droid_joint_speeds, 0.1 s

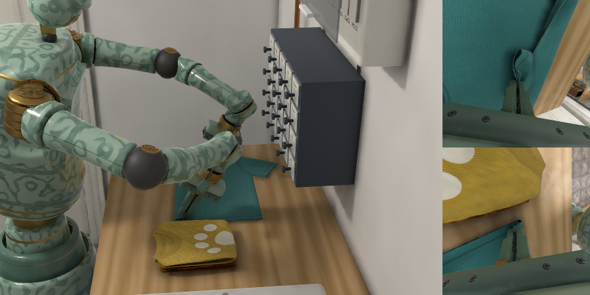R joints 90 35 -96 89 142 -116 2, 443 -187 779, -51 0 -86, -86 0 51, 4. L joints 92 10 -97 56 148 -120 -3, 516 83 781, -50 1 -87, -87 0 50, 3. Torso joints 221. Base. Camera 456 -1480 1631, 6 89 -46, 100 -7 -1

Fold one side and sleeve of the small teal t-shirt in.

[0.00, 0.00, 0.00, 0.02, 0.00, 0.00, 0.01, 0.94, 0.17, 0.26, 0.03, 0.61, -0.10, 0.18, 0.22, 1.00, 0.000, 0.000, 0.000, 0.00]
